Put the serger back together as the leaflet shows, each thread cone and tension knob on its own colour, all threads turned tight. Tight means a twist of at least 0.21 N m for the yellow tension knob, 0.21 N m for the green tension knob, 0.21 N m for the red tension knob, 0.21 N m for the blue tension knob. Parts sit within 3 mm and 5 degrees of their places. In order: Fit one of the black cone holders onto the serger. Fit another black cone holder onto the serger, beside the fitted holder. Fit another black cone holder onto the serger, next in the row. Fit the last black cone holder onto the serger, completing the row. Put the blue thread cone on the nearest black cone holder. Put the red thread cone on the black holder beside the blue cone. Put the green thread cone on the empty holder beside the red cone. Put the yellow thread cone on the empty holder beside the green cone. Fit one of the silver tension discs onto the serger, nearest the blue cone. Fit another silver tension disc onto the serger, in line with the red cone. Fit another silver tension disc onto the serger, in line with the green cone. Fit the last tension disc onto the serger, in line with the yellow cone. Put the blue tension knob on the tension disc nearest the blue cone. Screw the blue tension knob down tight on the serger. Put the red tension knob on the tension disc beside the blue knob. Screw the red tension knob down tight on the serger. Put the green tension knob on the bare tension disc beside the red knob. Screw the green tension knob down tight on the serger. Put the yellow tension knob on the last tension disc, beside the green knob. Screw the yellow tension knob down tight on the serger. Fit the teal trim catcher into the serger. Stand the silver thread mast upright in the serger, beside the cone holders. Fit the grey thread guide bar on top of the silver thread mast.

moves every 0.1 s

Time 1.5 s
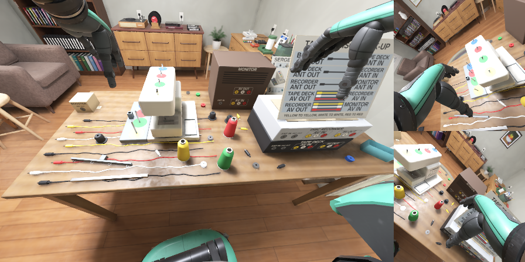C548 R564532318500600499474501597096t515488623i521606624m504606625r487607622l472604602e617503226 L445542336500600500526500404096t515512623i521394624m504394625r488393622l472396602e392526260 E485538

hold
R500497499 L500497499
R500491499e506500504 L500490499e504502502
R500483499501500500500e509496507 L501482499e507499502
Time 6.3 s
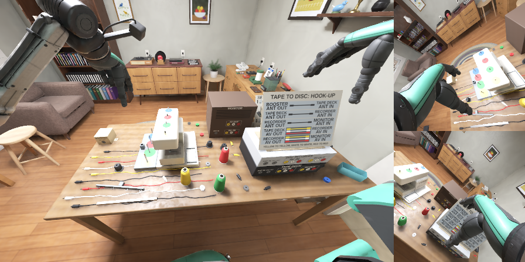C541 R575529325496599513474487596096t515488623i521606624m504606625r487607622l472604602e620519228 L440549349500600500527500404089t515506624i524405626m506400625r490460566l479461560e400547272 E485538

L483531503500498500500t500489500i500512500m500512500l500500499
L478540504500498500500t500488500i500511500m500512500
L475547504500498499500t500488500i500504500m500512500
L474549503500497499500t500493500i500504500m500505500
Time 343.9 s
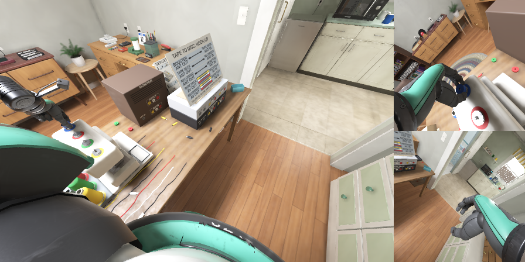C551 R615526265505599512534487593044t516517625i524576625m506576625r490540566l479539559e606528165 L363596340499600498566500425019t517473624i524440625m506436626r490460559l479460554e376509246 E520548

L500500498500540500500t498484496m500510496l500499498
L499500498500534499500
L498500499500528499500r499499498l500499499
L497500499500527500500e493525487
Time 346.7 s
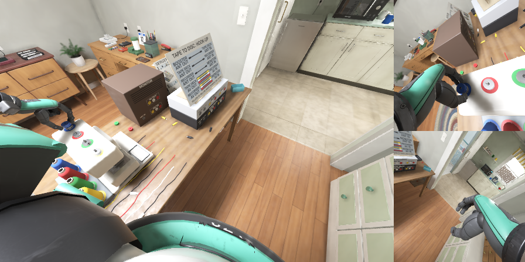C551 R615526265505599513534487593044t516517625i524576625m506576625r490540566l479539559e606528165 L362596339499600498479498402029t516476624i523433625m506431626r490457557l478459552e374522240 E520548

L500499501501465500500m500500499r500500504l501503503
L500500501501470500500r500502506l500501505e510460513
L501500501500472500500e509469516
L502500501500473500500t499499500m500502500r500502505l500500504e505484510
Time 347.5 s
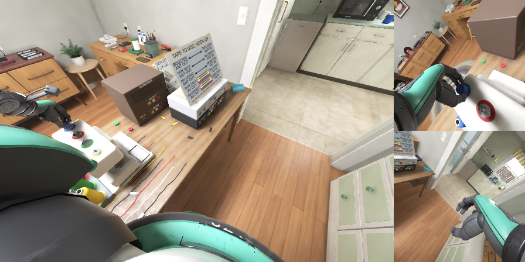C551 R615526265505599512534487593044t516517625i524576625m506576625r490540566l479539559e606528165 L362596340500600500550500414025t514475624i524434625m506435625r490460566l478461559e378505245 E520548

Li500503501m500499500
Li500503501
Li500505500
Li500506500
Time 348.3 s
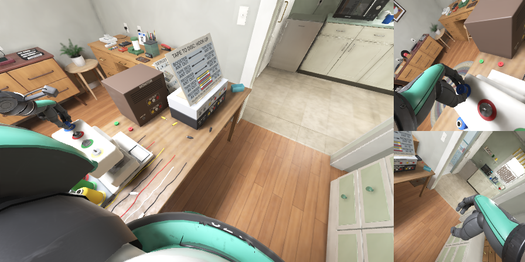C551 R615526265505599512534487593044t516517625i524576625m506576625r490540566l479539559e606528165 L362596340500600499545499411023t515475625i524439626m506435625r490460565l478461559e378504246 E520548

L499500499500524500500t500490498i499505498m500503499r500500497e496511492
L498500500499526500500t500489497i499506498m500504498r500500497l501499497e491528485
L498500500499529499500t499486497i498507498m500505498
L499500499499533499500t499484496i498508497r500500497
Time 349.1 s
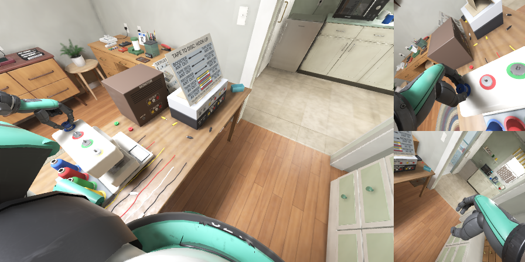C551 R615526265504599513534487593044t516517625i524576625m506576625r490540566l479539559e606528165 L362596339499600497451497413020t517473624i524439626m506436625r491460558l479460552e372528245 E520548

L498499500500548499500
L498499501500539499500t497485496r499499499l500499499
L498499501500526500500t497486496i499509497m500506498
L498499501500515500500t498494499i499504499m500503499
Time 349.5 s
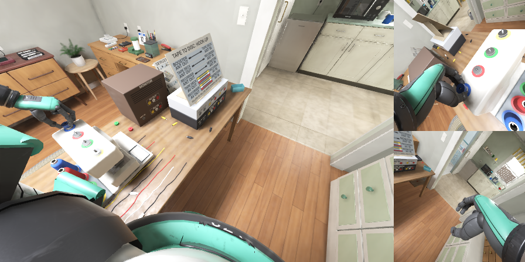C551 R615526265505599513534487593044t516517625i524576625m506576625r490540566l479539559e606528165 L362596339499600498412498452021t517473624i524438626m506436625r490459557l479459551e372532258 E520548

L499499501499508500500t499500500i500501500m500499500r501501501
Lt499501500i499500500l500500501
Lt499502500i500499500m500498500
L499500500t499502500i500499500m500498500
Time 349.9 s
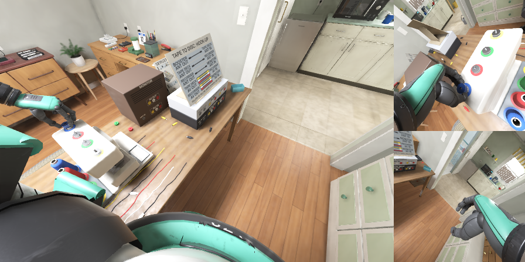C551 R615526265505599513534487593044t516517625i524576625m506576625r490540566l479539559e606528165 L362596339499600497409498458025t517475624i524436626m506434625r491460558l478459552e373532261 E520548

Lt500502500i500498499m500497500
Lm500499500
L500500499500495500500t500499500i499499499
L500500499500487500500t500499500
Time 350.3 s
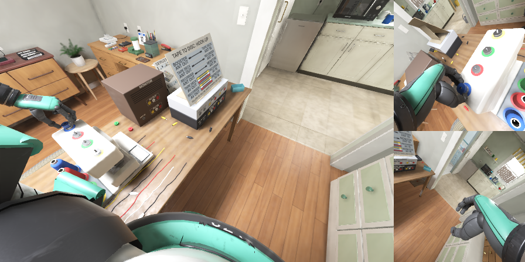C551 R615526265505599512534487593044t516517625i524576625m506576625r490540566l479539559e606528165 L362596339499600497412498453028t517476624i524434625m506432625r491460558l478459552e373532260 E520548

L500500499500472500500
L501500500501457500500
L501500499501450501500
L501499500501449501500l500501500
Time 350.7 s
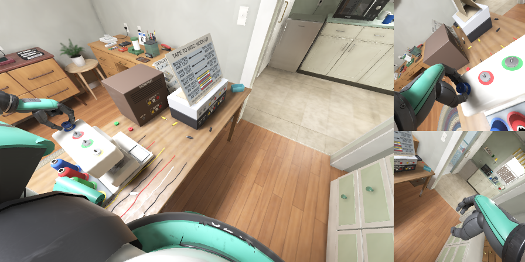C551 R615526265505599512534487593044t516517625i524576625m506576625r490540566l479539559e606528165 L362597339499600497454497411028t517475624i523433625m506433625r491460558l478459552e372528246 E520548

L501499501501454501500t499500500i500498500m500499500r500500502l500501501
L501499502502462501500
L500499501501468501500l501500501
L500499501501470500500t498498500i500501500m500501500r499500507l501501507e510461510
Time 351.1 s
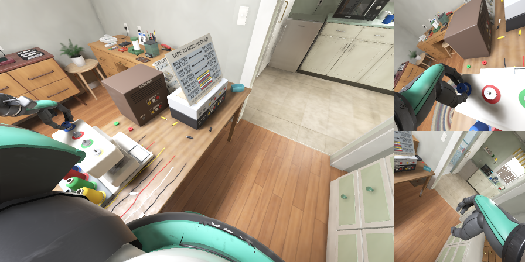C551 R615526265505599512534487593044t516517625i524576625m506576625r490540566l479539559e606528165 L362596339499600498507498400029t516475624i523431625m506432625r491460560l479460554e375514241 E520548

L501500501501474500500t499495500i500504500m500504500
L501500501501479500500t499498500
L501499501500487500500t500500499i500505500m500504500l500500501
L500500501500494500500t500501500i500505500m501500500
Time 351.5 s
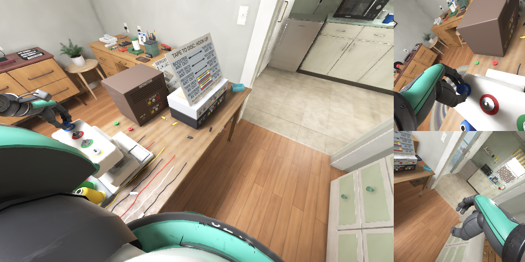C551 R615526265505599512534487593044t516517625i524576625m506576625r490540566l479539559e606528165 L362596339499600499530499405025t514475625i523435625m506435625r490460566l479461560e379502246 E520548

Li500505500
Lt501497500i500501500m500501500
Lt502490498i500502499m500505499r500500498l500500499
Lt502484496i499505498m499507498r500500497l500500497
L500500500500503500500t502479494i499509497m499510496l501500497
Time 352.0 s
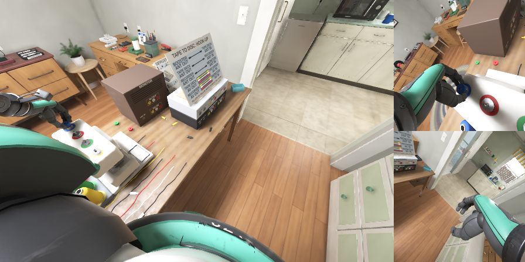C551 R615526265505599513534487593044t516517625i524576625m506576625r490540566l479539559e606528165 L362596339499600499532499405022t515474624i524438625m506436625r490460565l479461558e379502247 E520548

L499500500500510499500t503473490i498513495m499513494r500500497
L498500500500517499500t503473490r500500497l501499497
L498500500500524500500t502472490i497515495m500514494
L499500500500529500500t500468488i497517494m500515494r500500497l500500498
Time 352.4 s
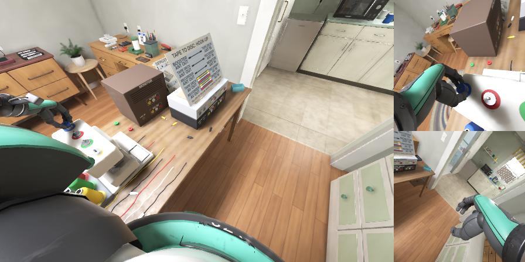C551 R615526265504599512534487593044t516517625i524576625m506576625r490540566l479539559e606528165 L362596339499600499510499401020t519472624i524437625m506437625r490460561l479460555e376509242 E520548

L499500500499533499500t499464484i497520492m500517492r500500497l500500498
L500500500499536499500t498462482i497521491l500500498
L500500500500533499500m499517492r500499497l500499498
L500499500500526500500t496463483
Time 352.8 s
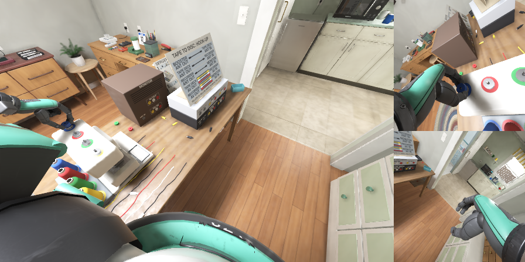C551 R615525265505599513534487593044t516517625i524576625m506576625r490540566l479539559e606528165 L362596339500600498464498407019t521471624i524438625m507438625r490460558l479460552e373525242 E520548

L500499500500516500500l500499499
hold
Lt493463483r499499499l500499499
hold
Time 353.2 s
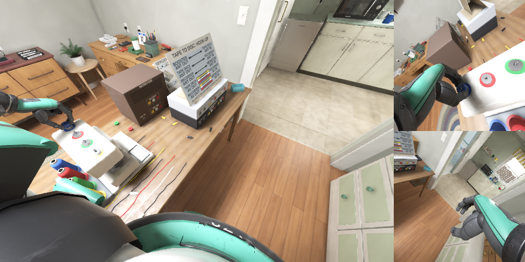C551 R615525265505599513534487593044t516517625i524576625m506576625r490540566l479539559e606528165 L362596339500600498452498412018t521471624i524438625m505439625r490459556l478459551e372527244 E520548

L500499500500501500500
L500499500500507500500t492463482i497520492r500498499
L499499499500514500500
L499499499500518500500t491463482
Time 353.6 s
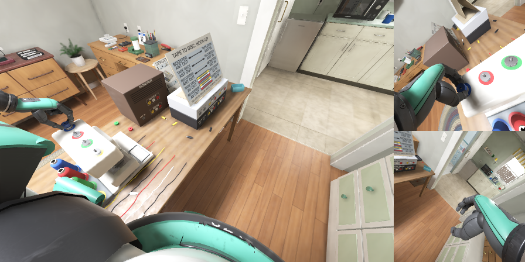C551 R615525265505599512534487593044t516517625i524576625m506576625r490540566l479539559e606528165 L362596339500600498441498419018t521471624i524438625m505438625r490457556l478458551e372528246 E520548

L500499499500519500500
L500499499500515500500t489464483
hold
hold
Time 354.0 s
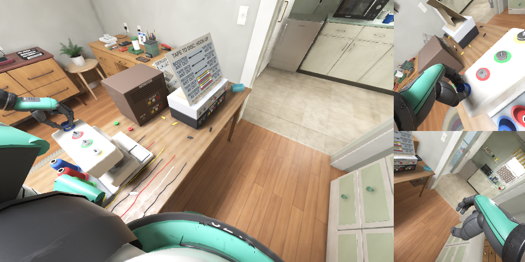C551 R615525265505599512534487593044t516517625i524576625m506576625r490540566l479539559e606528165 L362596339500600498429499429018t521471624i524438625m505438625r490457556l478458551e372530250 E520548

L499499500t493466485i497518493m500515493
L499499500500502500500t495485495i499508497m501507497
Lt500501500i499500500m501500500
Li500499500m500499500
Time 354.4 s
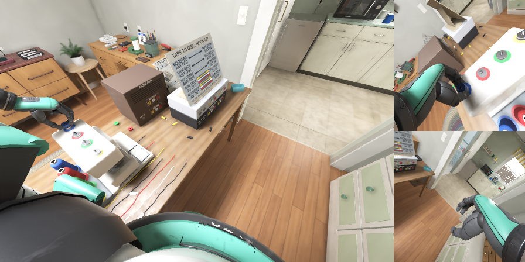C551 R615526265505599512534487593044t516517625i524576625m506576625r490540566l479539559e606528165 L362596339500600499429499430021t523472624i524436626m505437625r490457556l478458551e372530250 E520548

Lt499502500i500499500m500499500
Lt498502500i500499500m500498500
Lt498504500i500497500m500496500
Lt496503500i499496499m501495499r500502504l500501504
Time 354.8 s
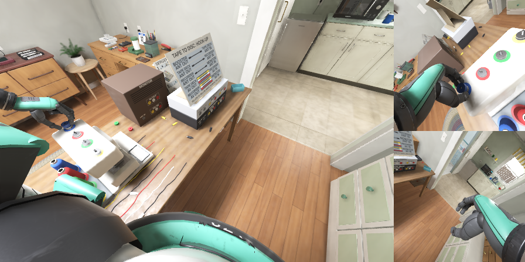C551 R615526265505599512534487593044t516517625i524576625m506576625r490540566l479539559e606528165 L362596339500600499428499430026t521474624i524434626m505434625r490457556l478458551e372530251 E520548

L501500500500496500500t495502501m501496500l500501503
L501500500500488500500t495500500i499498500m501498500r500502507l501502506
L501499499500479501500t497499500r500501504l500500503
L501499499500469501500r500500504l500500503
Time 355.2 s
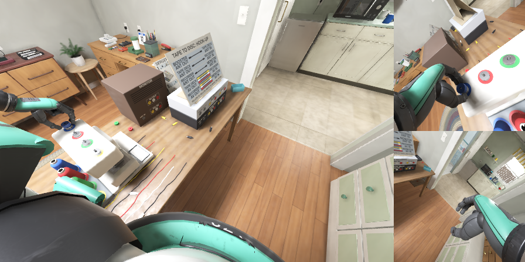C551 R615525265505599512534487593044t516517625i524576625m506576625r490540566l479539559e606528165 L362596339499600498445498416030t516476624i523430625m506431625r490459563l478460556e372529246 E520548

L501500500500463500500i500501500r500500502l500500502
L500499501501462500500r500500502
L500499501501464500500r500500502
L500499501501467500500l501500501
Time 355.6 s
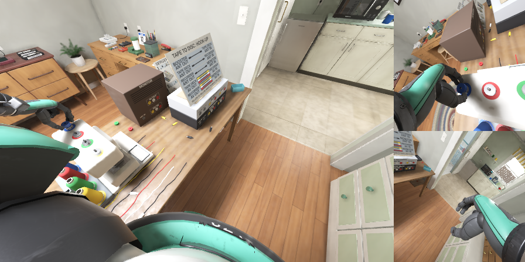C551 R615525265505599512534487593044t516517625i524576625m506576625r490540566l479539559e606528165 L362596339499600499496499400030t516475624i523431625m506431625r490459565l478460558e374517240 E520548

L500500501500470500500t499499500i500501500m500501500r500501501l501501501
L501500501500474500500t499496500i500505500m500504500
L501500501500478500500
L501500501501486500500t500501500i500505500m500504500e511475518
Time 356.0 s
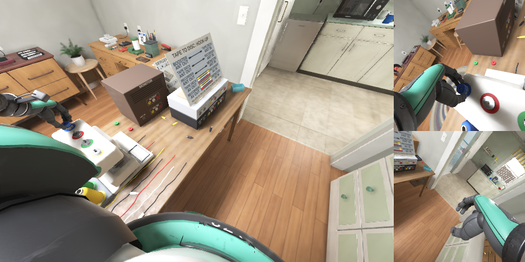C551 R615526265505599512534487593044t516517625i524576625m506576625r490540566l479539559e606528165 L362596339499600499530499404025t514474624i523435625m506434625r490460566l479461559e380500248 E520548

Li500505500m500504500
Li500505500m500505500
Lt501498500i500501500m500501500
Lt502489498i499503498m500502498r500499499
